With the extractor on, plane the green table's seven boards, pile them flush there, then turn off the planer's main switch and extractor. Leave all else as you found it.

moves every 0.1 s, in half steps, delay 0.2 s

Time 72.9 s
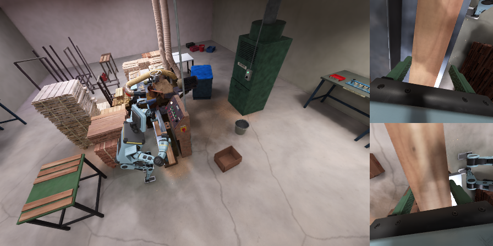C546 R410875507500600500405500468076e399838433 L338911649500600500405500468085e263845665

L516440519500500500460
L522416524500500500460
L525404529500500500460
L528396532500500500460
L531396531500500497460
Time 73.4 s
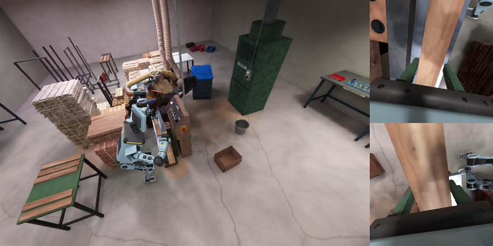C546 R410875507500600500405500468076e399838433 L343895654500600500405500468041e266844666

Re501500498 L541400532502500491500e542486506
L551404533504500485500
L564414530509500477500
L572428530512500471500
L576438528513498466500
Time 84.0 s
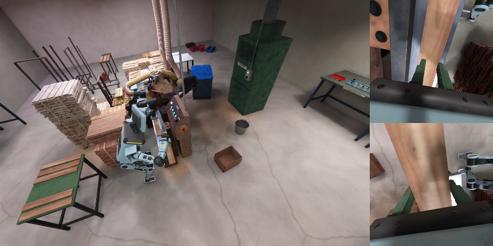C546 R410875507500600500405500468076e399838433 L341901646499600500405499468026e266845666

L491530511
hold
L500500500
hold
hold
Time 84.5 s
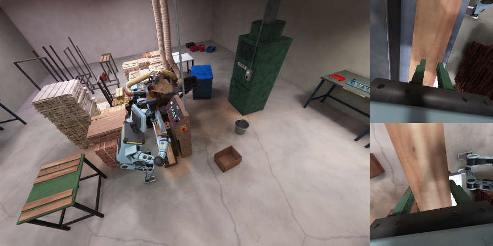C546 R410875507500600500405500468076e399838433 L338911649499600500405499468026e263845665

hold
hold
hold
hold
R483508523 L500512500
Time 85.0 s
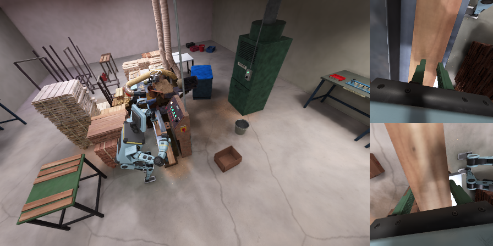C546 R410875507500600500405500468076e399838433 L338911649499600500405499468026e263845665

R467518548 L501524498
R452528569 L500528500500500497500
R444532578500498500500e520508572 L502524501
R440534583e518506581 L500514500
R440534586500498500500e514508588 L500514503
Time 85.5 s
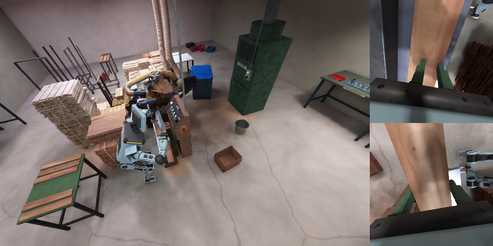C546 R403880518500600500405500468076e403840445 L338915649500600500405500468026e263846665

R441534589e510512590 L509514521
R442536587e505514590 L518514541
R443534586 L521514549
R440534586 L521514552
R440534586500498500500 L515514557
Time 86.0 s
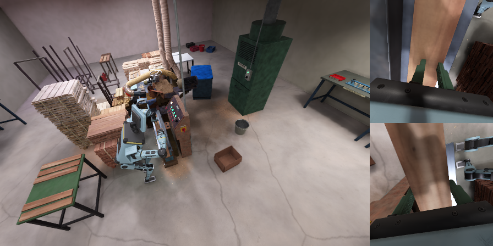C546 R387890541500600499405500468076e405843470 L340915654500600500405500468026e266846666

R444532581 L505514565
R455526569 L494514581
R469520552 L487514599
R487510528 L482514605
R497502510e497496510 L480514604
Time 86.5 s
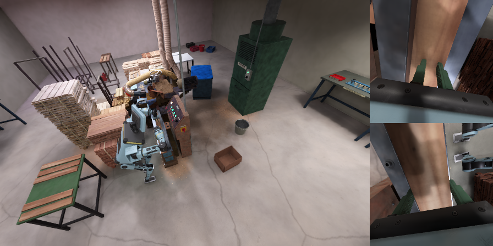C546 R372898561500600499406500467076e400848492 L340915671500600500405500468023e265846665

Re501492498 L485514589
L490514570
L501514543
R503500503
hold
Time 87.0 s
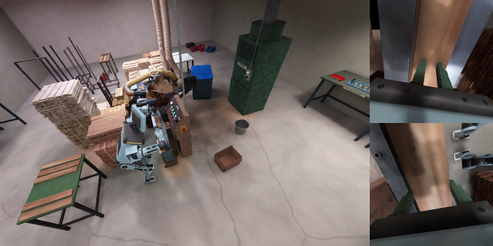C546 R371899563500600499406500467076e400847493 L334915692500600500405500468023e264845665

L509514505
hold
hold
R503500503
R505500504
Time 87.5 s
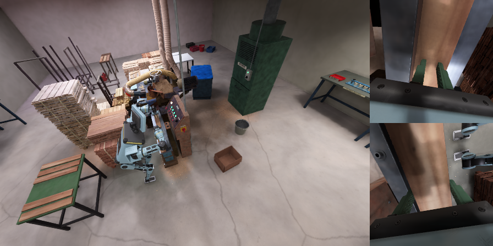C546 R371899563500600499406500467076e400847493 L334915693500600500405500468026e264846665

hold
R502500504
hold
hold
hold
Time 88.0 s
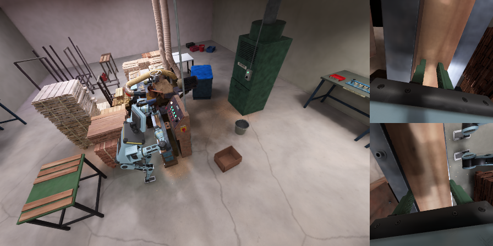C546 R371899564500600499406500467076e400847493 L334915693500600500405500468025e264846665

hold
R500516503 L495512527
R500534503498500499500 L487512552
R500540503 L481512565
R500536503 L481512565
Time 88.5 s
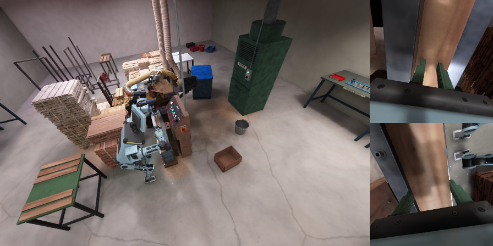C546 R371901564500600499406500467076e400849493 L333915697500600501405500468026e265846665

R502536501 L480512567
R502536501 L480512567
R502534501 L480512567500498497500
R500534503 L484506560
R500534500 L491476532
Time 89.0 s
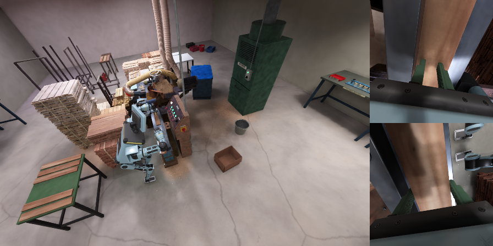C546 R372912564501600499406500467076e399855493 L327915715499600501405500468026e269848666

R500530500 L499446507
R498518499 L507438467
R498508499500500500510 L518454426500500500500
L523476402
L527492394
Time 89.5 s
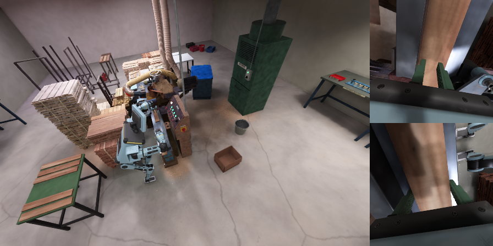C546 R372919564501600499406500467077e399859493 L327905716501600500405501467026e266846666

L526498391
L526498391
L526498391499500502500
R500496500 L526498391
R500472500 L528498390
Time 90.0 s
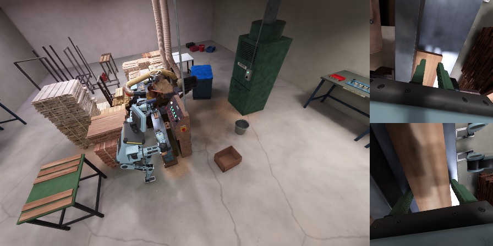C546 R372919564501600499406500467085e398859493 L334903687501600500405501467026e260842664

R500442500e506462500 L528496390
R502416494e508448496 L526498391
R506402487e510444488 L528498393
R518410463 L528498393
R532426438 L526496391500500500500e555518510
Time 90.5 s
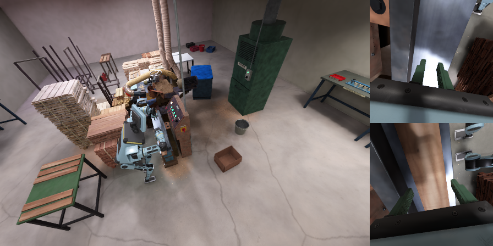C546 R372905563501600499406500467086e400849492 L341902658500600500405500467026e265845666

R540444419 L526496391e564518507
R542456410 L528496393e577518505
R544462408 L525500393e587526500
R542462413 L527498394e593528495
R534470429 L527498394
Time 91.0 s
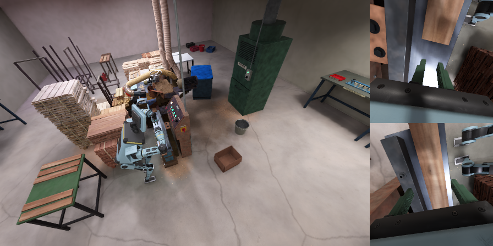C546 R381888544501600499406500467086e405841469 L349902629500600501405501467026e284851667

R524478447 L527496397
R513488472 L521498416
L515498439
L506500468
L502500488
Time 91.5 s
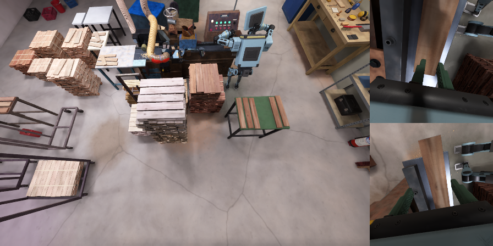C570 R772914811501600500501500400086e847871803 L692932804500600500500500400026e621889779

hold
hold
hold
hold
R503500499
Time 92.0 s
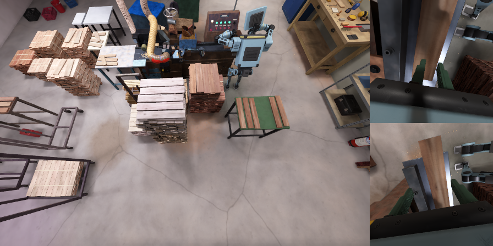C570 R772914811501600500501500400086e847871803 L695932803500600500500500400026e622890780

hold
hold
hold
R503498499500502500524 L504502500
R514486501500508500500 L530506501
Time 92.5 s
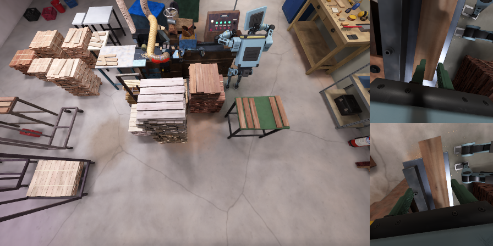C570 R772914811501600500501500400086e847871803 L695932803500600500500500400026e622890780

R528472506500518500500 L560510500
R541462510500526500500 L588516500e574520568
R551454512500532500500e543460472 L605520500e591520574
R553448512499534502500e548448465 L611520501e603516572
R554448510499534502500e544458466 L610518500e603498566
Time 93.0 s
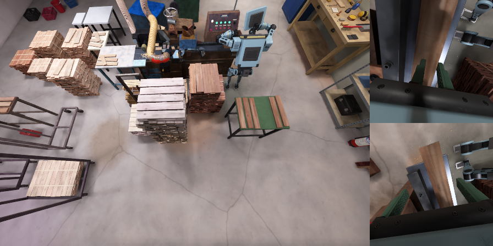C570 R779907812501600500486500401110e854866799 L709935804500600500500500400026e637894793

R554450510500534500500 L610518500e605494556
R551452512500532500500 L606518498e604504543
R541462510500526500500e528476472 L589516498
R529472507500520500500e520472476 L565512500
R514486503e510478485 L532506500
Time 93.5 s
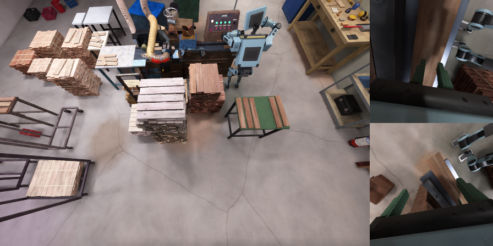C570 R793894815500600499456499410110e864857790 L738940803500600500500500400026e664895807

R504494500500504500500 L511502500
R500500500
hold
hold
hold
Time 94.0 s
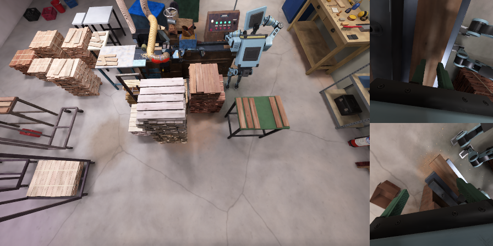C570 R796891815500600499450499413110e865854788 L745941803500600501500501400026e668896808

R499494502506508502500 L499514502
R500486504511516504500 L499526502
R502478507514522508500 L500532500497502501500
R503474510515526510500 L500530500
R505474510517530511500 L500518500500500500500
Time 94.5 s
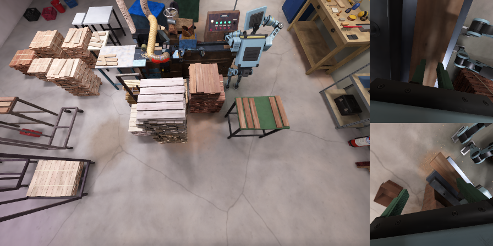C570 R796889816498600505443503418110e867853786 L745945803500600500500500400026e668898807

R505474510518530509500 L497512501
R504474512518530509500 L482512512
R503474514518530509500 L466512526
R501474513518530509500 L457512533
R502472511520530510500 L457512533
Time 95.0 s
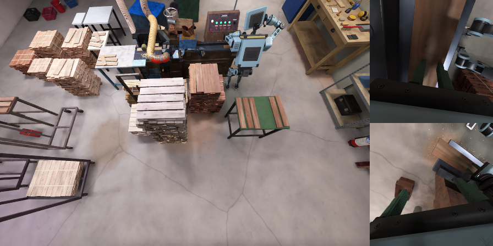C570 R797882819492597522423508437110e871851782 L743947805500600500499500400026e664898806

R505472510519528512500e510484480 L450512528
R506472511517528511500 L441512524
R504472512518530509500 L423512515
R504474512518530509500 L406512515
R503474514518528509500 L399512512
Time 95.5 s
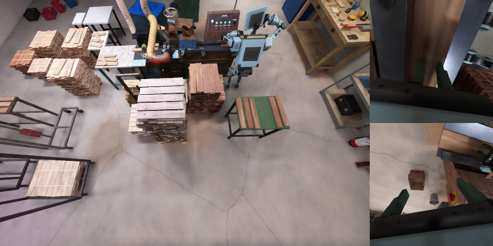C570 R798874821492591541408508463110e873848778 L730947811500600500499500400024e651896802

R506472513518528509500 L397512511
R506472513516530508500 L396512513
R506474513515528510500 L394512512e420480434
R502480511514522508500 L394512512e427476433
R503486508510516506500 L394512512
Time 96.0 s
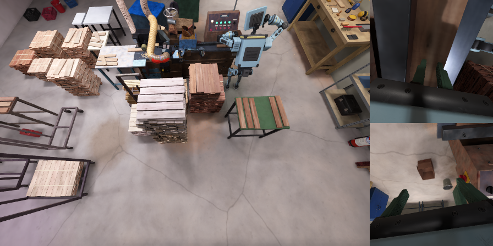C570 R800866824498582557401504490110e872844776 L705947812501600499499499400023e629893787

R500492506506510502500 L396512513
R500498506 L396512513
L396512513
L395512510
L398512509
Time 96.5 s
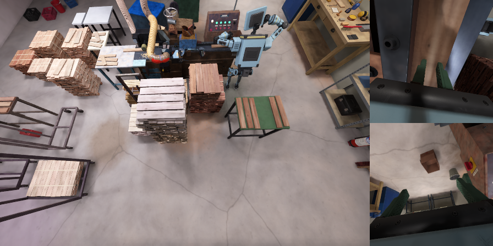C570 R801863825501578562400500501110e872843776 L679947813500600499499499400024e614887768

L397512511
L397512511
L395512510
L395512510
L395512510
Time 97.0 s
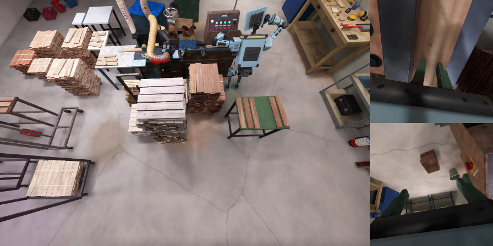C570 R801863825501578562400500501110e872843776 L653947813500600499499499400024e607882751

L395512510
L399512512
L399512512503500499500
L397512511
L399512510
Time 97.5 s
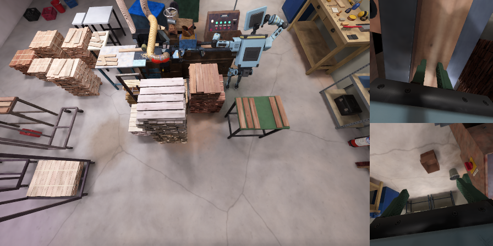C570 R801863825501578562400500501110e872843776 L627947813500600499499499400024e604878741

L403512511
L417512510
L436512509
L465512508
L486510508
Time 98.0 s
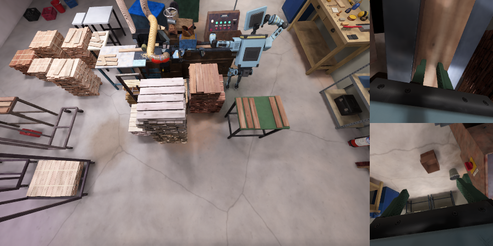C570 R801864825501578562400500501110e872843776 L603947814500600500500500400024e604878738

hold
hold
hold
hold
R497502503
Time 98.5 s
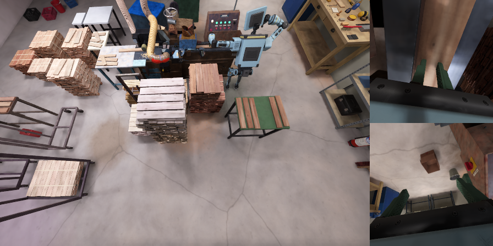C570 R801864825501578562400500501110e872843776 L600947814500600500499500400024e604878738

R496502505
hold
hold
R497500501
hold
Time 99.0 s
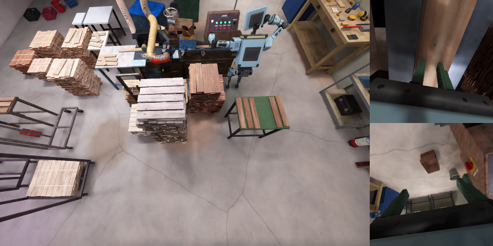C570 R801864825501578562400500501110e872843776 L600947814500600500499500400025e604878739

hold
hold
L473510504
L447510505
L433510502
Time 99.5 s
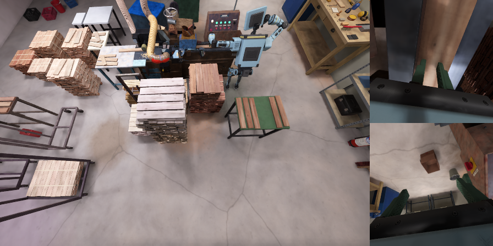C570 R801864825501578562400500501110e872843776 L600947814500600500499500400025e604878739

L435510502
L435510502
L435510502
L441510503
L447506503e504506527
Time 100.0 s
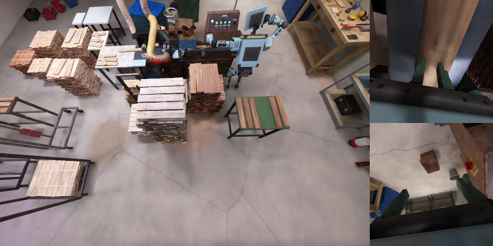C570 R800864825501578562400500501110e872843777 L581947814499600500500500400025e604879743

L464480503e503498519
L487450506501500498540e500488504
L517428500500500500540
L551424501500500500540
L583432507503500499540
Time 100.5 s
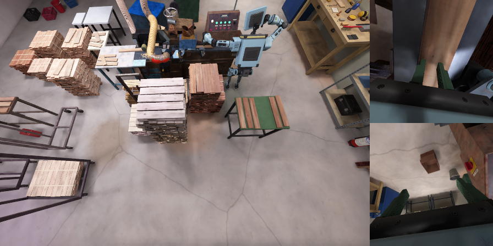C570 R800864826501578562400500501110e872843776 L571940815500600499500499400035e605878745

L595446503500500500540
L598454502500500500538
L598454502
L600454503
L600454503498502499500
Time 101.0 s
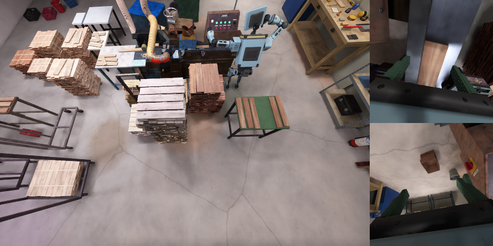C570 R800864825501578562400500501110e872843776 L594924815499600500500500400107e604875739

L600454503
L600456503
L598456502
L598454502
Re501500498 L597454504e510492545
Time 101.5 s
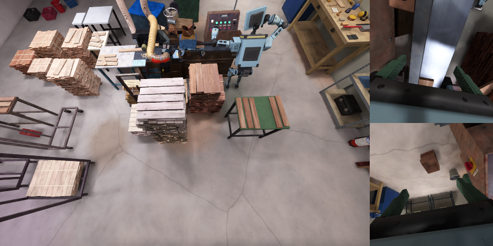C570 R800864825501578562400501501110e872843776 L621912816499600500499500400110e605875744

L598456502
L598454502
L598456502
L597456504
Re500500500 L593456504e531470564
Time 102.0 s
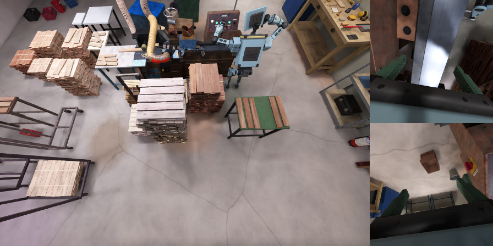C570 R800864825501578562400500501110e872843776 L647899817500600500499500400110e609873759

L577464502e529460548
L556474500500502500500e522464532
L530488499
hold
L500500500
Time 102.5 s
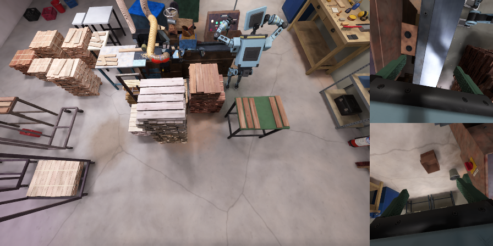C570 R800864825501578562400500501110e872843776 L668890818499600500498500400110e615865770

hold
hold
hold
hold
hold
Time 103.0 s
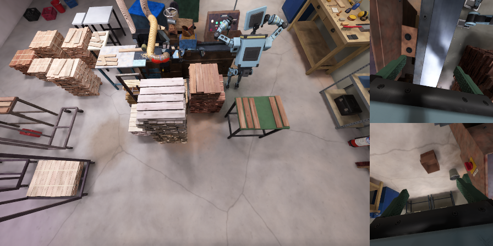C570 R800864825501578562400500501110e872843776 L668890817500600500498500400110e615865770

hold
B497499497
B490495488
B481490475
B471486462
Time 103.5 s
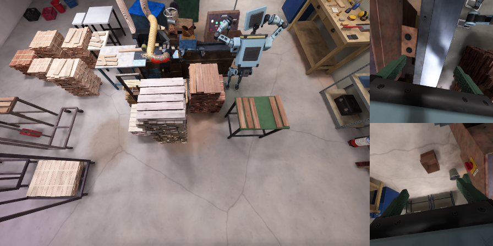C570 R801864825501579562400501502110e873843773 L669890818500600500497500400110e617865771

B462482452
B455479442
B449477435
B444476428
B441475425
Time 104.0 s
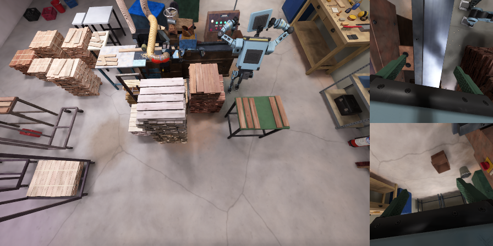C570 R828864795512578561402500519110e892843727 L697890810500600500480500402110e639865773

B439474422
L498500499 B440474423
B442475426
B446476432
B451478438
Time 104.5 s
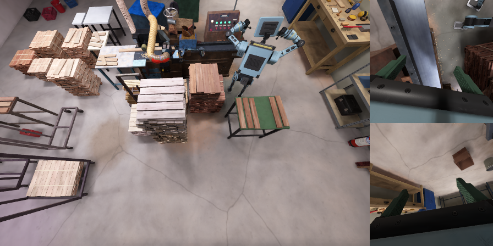C570 R861864735528578555411500545110e902843653 L739890788500600500454500411110e673865768

B459481446
B467485456
B475488467
B484492480
B494497492
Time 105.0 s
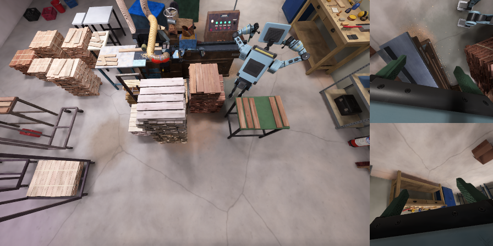C570 R872864688539578548422500563110e898843603 L764890764500600500436500423110e694865760

hold
hold
hold
hold
hold
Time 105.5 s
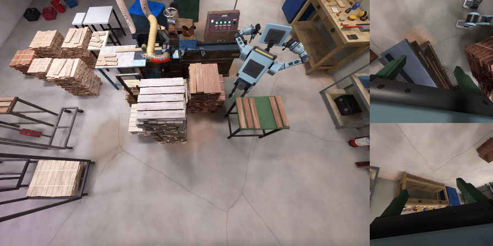C570 R873864684540578547424501565110e897843600 L766890762500600500435500424110e696865759

hold
hold
hold
hold
hold
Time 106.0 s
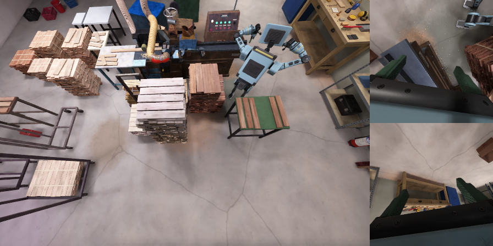C570 R873864683540578547424500565110e897843600 L767890762500600500435500424110e696865759

hold
B501500499
B504499497
B507497493
B511495489
